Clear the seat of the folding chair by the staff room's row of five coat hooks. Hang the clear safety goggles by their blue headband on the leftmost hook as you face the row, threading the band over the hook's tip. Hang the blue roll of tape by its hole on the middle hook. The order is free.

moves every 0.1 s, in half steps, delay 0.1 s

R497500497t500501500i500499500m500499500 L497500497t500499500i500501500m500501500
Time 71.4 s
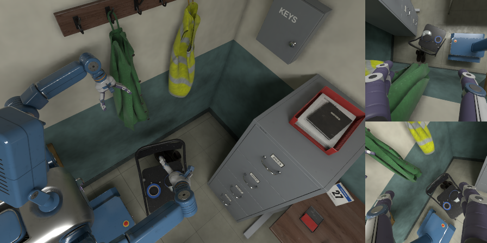C558 R514729333487561578587545479126t500425646i512574647m488574647e450688237 L438723414531595493425520437126t500575645i512426647m488426647e356685362

R499510502496504501500t500512500i500488500m500488500 L498506499504504501500t500488500i500512500m500512500
R503534511488508505500 L504528499508512502500i500512500m500512500
R504558522481512507500t500510499i500490499m500490499 L510550501514520504500t500490500i500511500m500511500
R509576529475514508500t500507499i500490499m500490499 L515564504515526506500t500493500i500504500m500504500
R508590531471516509500t500506500i500489500m500489500 L519576507517530507500t500494500i500504500m500504500
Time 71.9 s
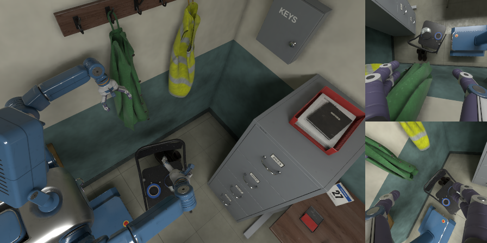C558 R515740337490570571582546467103t500439645i512559647m488559647e451688246 L441731415527596497417522449105t500561646i512440647m488440647e358685361

R507596529471518509500t500506500i500488500m500488500 L519582505517532505500i500504500m500504500
R504598524471518507500t500506500i500495500m500495500 L518588503519532505500t500501500
R503598519470520504500t500507500i500495500m500495500 L516590500519534505500t500500499
R502598515470520502500t500508500i500496500m500496500 L515594498518534503500t500499500i500502500m500502500
R501600513471518500500t500500501 L516600496516532500500t500491501i500508501m500508501
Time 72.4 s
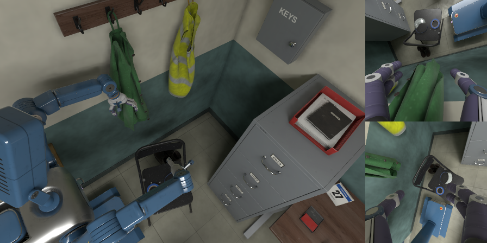C558 R518766343495586550572538442081t500449646i512547647m488547647e454691264 L446755416523597505405524480097t500558646i512443647m488443647e365685361

R499600510471518498500t500510500i500488499m500488499 L512604495516532500500t500497500i500503500m500503500
R500604506472520497500t500503500i500499500m500499500 L510608492516532500500t500492500i500506500m500506500
R501602502472520495500t500503499 L506606491517530498500t500504499i500496499m500496499
R502602499475518491500 L503606488519532497500
R504600499478518488500 L497602489520532495500
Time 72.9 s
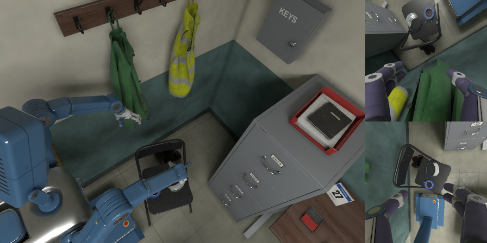C558 R519794345505596527561519423074t500454645i512544647m488544647e455698282 L450784415526596513404524512092t500555646i512446647m488446647e373688362

R507600498481518487500 L492602485522530494500i500498500m500498500
R510600501484516483500 L488600484523528492500
R514598502489514478500 L485592486523526492500
R512584503495510480500 L483574485519520493500
R507556506502504486500 L484542490512508493500
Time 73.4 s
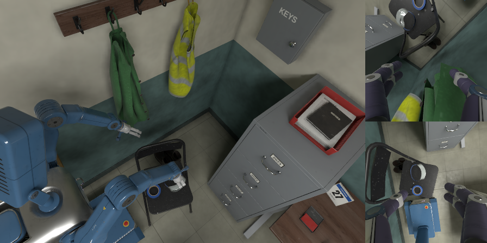C558 R524820345522597513551500414074t500454645i512545647m488545647e458710296 L448809412536590523412525540096t500557645i512444647m488444647e381692365

R505540505505502491500 L481526495508502494500
R503534505505500491500 L481522493503500495500
R503532505505500491500 L487522488502500492500
R504546507507500489500 L488526491508504492500
R506570516512500487500 L483532487519514493500
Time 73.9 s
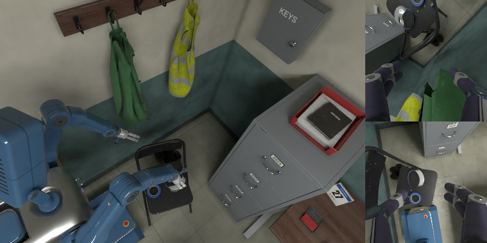C558 R526831347530594516550499414074t500454645i512545647m488545647e461716301 L445816409542587528414528543096t500557645i512444647m488444647e384694367

R503580519516498486500 L481530485521522491500
R500562516516498488500 L488518484517520492500
R499540512513498491500 L494508490510516494500
R494532509512496493500 L497502489509514496500
R494526513514496493500 L497502489510512494500
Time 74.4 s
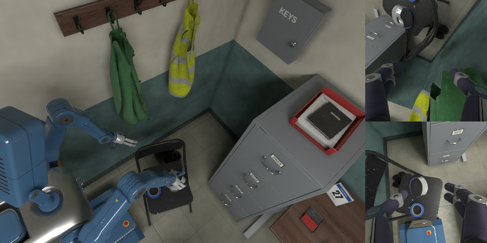C558 R527847352538588528552504415074t500454645i512545647m488545647e465727305 L444821406551580531424525560096t500557645i512444647m488444647e387697371

R494532507511498490500 L499500487510516494500
R491554504511498490500 L505498483513524491500
R482572499513496491500 L510492478513530489500
R479568492512498493500 L516486473514532487500
R477564486508498494500 L520480472514534487500
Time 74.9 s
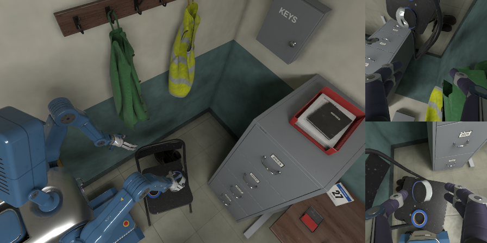C558 R525861353544582538555510417074t500454645i512545647m488545647e470739308 L447820402564572528441523577096t500557645i512444647m488444647e387699374

R477554486506500493500 L520478470512534487500
R479542486505500495500 L520474472512536487500
R486522492 L519474476514536487500
L520472479513534489500
L518472478513534491500
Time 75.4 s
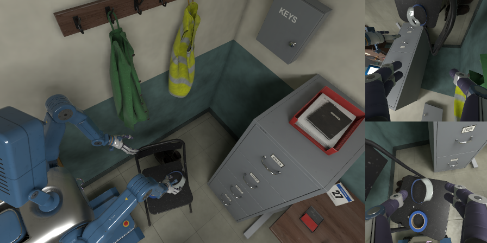C558 R522871351546579541555511417074t500454645i512545647m488545647e471747309 L453813395577562513470517594096t500557645i512444647m488444647e382699378

L516472478515534492500
L513470481517534492500
L513472483517532492500
L508474486516530494500
L505478489516526496500
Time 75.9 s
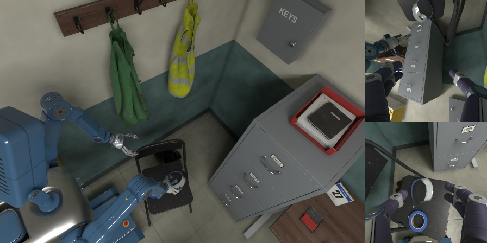C558 R522870351546579541555511417074t500454645i512545647m488545647e471746309 L458806389583556498500504600096t500557645i512444647m488444647e376697380

L504480493516522496500
L501484496513518497500
L497492497507510498500
hold
hold
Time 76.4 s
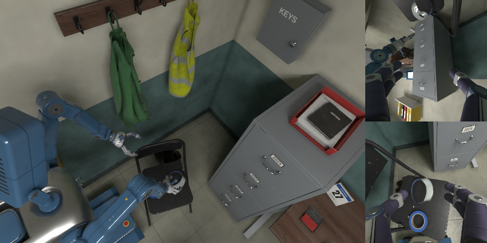C558 R522870351546579541555511417074t500454645i512545647m488545647e471746309 L459803388583555492513494599096t500557645i512444647m488444647e373697381

hold
hold
L494498498
R495496497 L492498498
hold
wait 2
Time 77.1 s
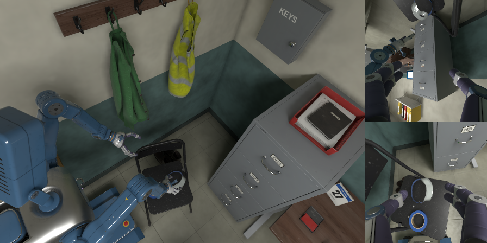C558 R522870351546579541555511417074t500454645i512545647m488545647e471746309 L459803388583555492513495599096t500557645i512444647m488444647e373697381

R496500499
R496508499e511536497 L494506498e532524503
R496520499e511548497 L494520498e532536503
R497532497e511562497 L496534501e534550503
R499542498e511570497 L496544501e538558506
R498550499e513578497 L496552499e542564507
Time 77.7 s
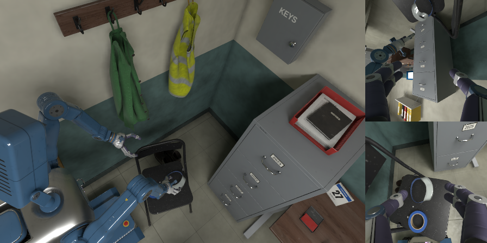C558 R522876351546579541555511417074t500454645i512545647m488545647e471753309 L459808388583555492513495599096t500557645i512444647m488444647e373703382

R496550499e511578497 L496552499e540564507
R496546499e511574497 L496546499e536560506
R497540497e511568497 L494540498e531556502
R499540498e511570497 L494542498e532558503
R498540499e509568496 L496542499e532558503
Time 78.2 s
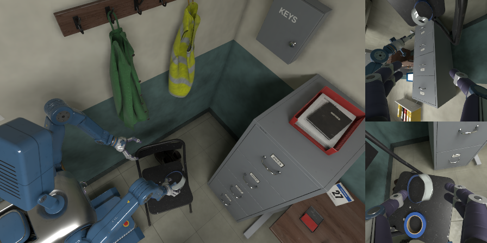C558 R522889351546579541555511417074t500454645i512545647m488545647e472766309 L459821388583555492513495599096t500557645i512444647m488444647e374716382

R496540499e509568496 L496540501e531556502
R496538499e509566496 L496538501e529556502
R497540497e509568496 L494542498e531558502
R497540497e509570496 L494542498e532560503
R499540498e509568496 L496542499e531558502
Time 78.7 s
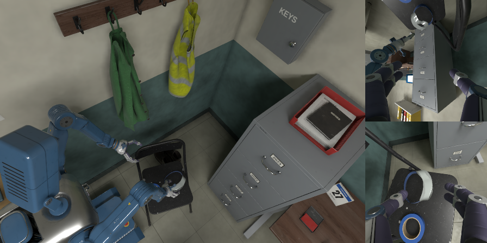C558 R521900351546579541555511417074t500454645i512545647m488545647e472777309 L459833388583555492513495599096t500557645i512444647m488444647e374727382

R498534499e509564498 L496536499e527554499
R498526499e507554498 L496526499e521546497
R496512499 L496512499e523532498
Le528520503
hold
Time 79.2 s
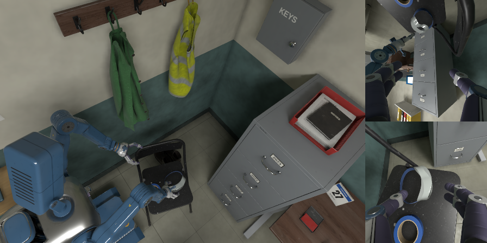C558 R522907351546579541555511417074t500454645i512545647m488545647e471783309 L459840388583555492513495599096t500557645i512444647m488444647e373734381

hold
hold
R503522505
R507546512501502498500
R512562516500504500500
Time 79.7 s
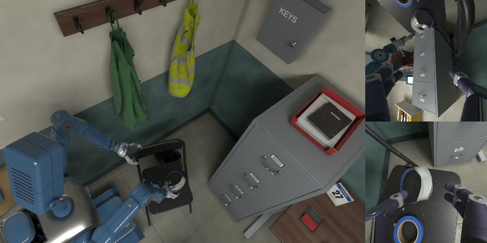C558 R522910352546579541555511417074t500454645i512545647m488545647e472788309 L459840388583555492513495599096t500557645i512444647m488444647e373734381

R514564518500504500500
R514564516
R513560514501502498500
R514550510
R512540508
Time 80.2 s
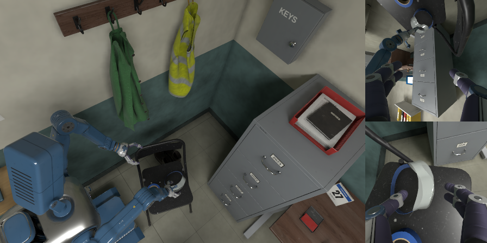C558 R527927357547579539553510416074t500454645i512545647m488545647e474808308 L459840388583555492513495599096t500557645i512444647m488444647e373734381

R508528502
R504520499
R504518499
R503514497
R500506494
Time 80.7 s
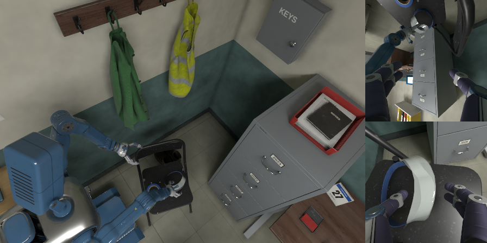C558 R530935359547579539553510416074t500454645i512545647m488545647e474817306 L459840388583555492513495599096t500557645i512444647m488444647e373734381

hold
R498494493
hold
hold
hold
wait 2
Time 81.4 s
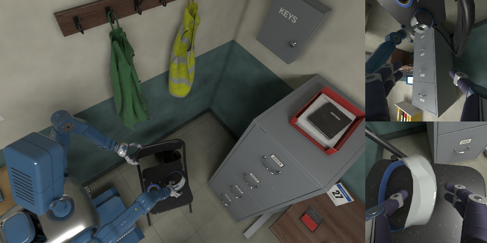C558 R530936360547579539553510416074t500454645i512545647m488545647e473818306 L459840388583555492513495599096t500557645i512444647m488444647e373734381

R498496491498502499500
hold
R496494491500500500500
hold
hold
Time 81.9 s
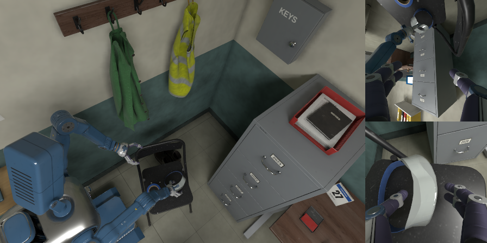C558 R530936360547579539553510416074t500454645i512545647m488545647e473818306 L459840388583555492513495599096t500557645i512444647m488444647e373734381

Rt500505500i500495500m500495500
hold
Rt500505500i500495500m500495500
Rt500505500i500495500m500495500
Rt500505500i500495500m500495500
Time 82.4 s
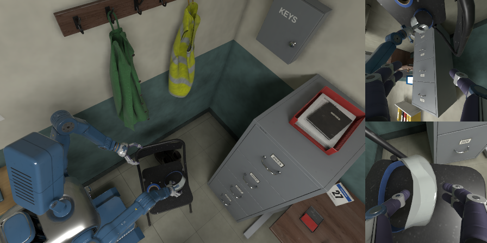C558 R530936360547579539553510416063t500459645i512539647m488539647e473818306 L459840388583555492513495599096t500557645i512444647m488444647e373734381

Rt500505500i500495500m500495500
Rt500505500i500495500m500495500
Rt500505500i500495500m500495500
Rt500505500i500495500m500495500
Rt500505500i500495500m500495500
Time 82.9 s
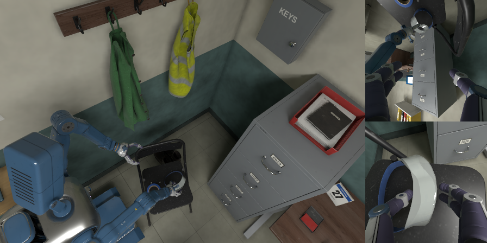C558 R530936360547579539553510416048t500467645i512532647m488532647e473818306 L459840388583555492513495599096t500557645i512444647m488444647e373734381

Rt500505500i500495500m500495500
Rt500505500i500495500m500495500
Rt500501500i500499500m500499500
Rt500506499i500495499m500495499
Rt500513496i500490497m500490497
Rt500518494i500486496m500486496
hold
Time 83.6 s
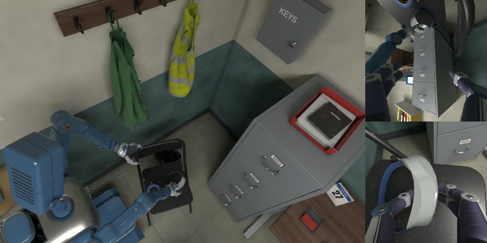C558 R530936360547579539553510416040t500471645i512528646m488528646e473818306 L459840388583555492513495599096t500557645i512444647m488444647e373734381

Rt500517495i500486497m500486497
hold
hold
R491480487
R486464484
R480444480
